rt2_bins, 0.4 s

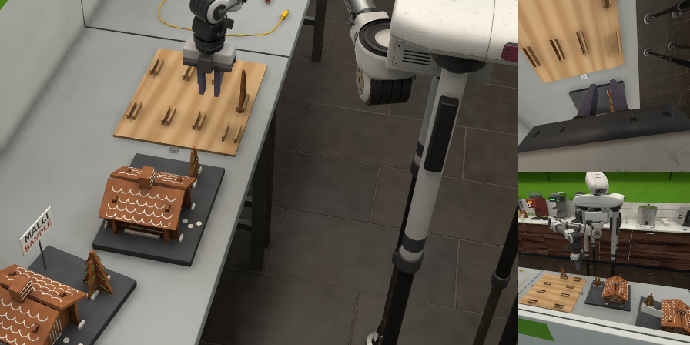R 633 -28 170, 0 1 -100, -100 -1 0, 24. Base. Camera 194 1469 1383, 15 -71 -69, -97 -23 3

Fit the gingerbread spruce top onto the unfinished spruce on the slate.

0 112 56 123 128 128 128 199 128 128 128
